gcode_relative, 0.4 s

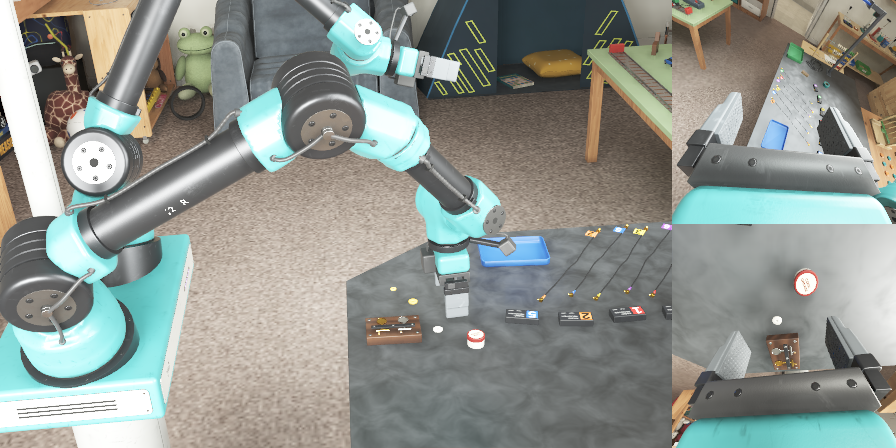R 642 -26 89, 4 1 -100, 1 -100 -1, 94. L 694 331 388, 95 4 -29, 11 -97 21, 94. Camera 425 -1256 891, 2 89 -46, 100 -5 -7

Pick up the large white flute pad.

T1 G91 G1 X-4.4 Y6.7 Z-2.4 A-0.6 B1.4 C-0.9 S94.0
